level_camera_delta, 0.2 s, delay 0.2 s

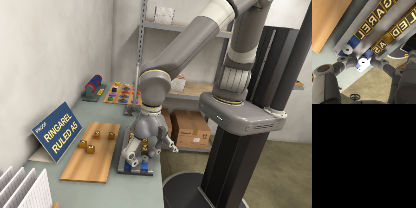R 17 434 534, 0 100 0, 74 0 67, 32, tips 0 -29 158, 30 122 159, 0 26 160, -30 119 162. Base. Camera 463, 5 39 92, 99 -13 0

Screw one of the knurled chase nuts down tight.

R500472501t500500500i500502498m500500500r500502498 B500500500
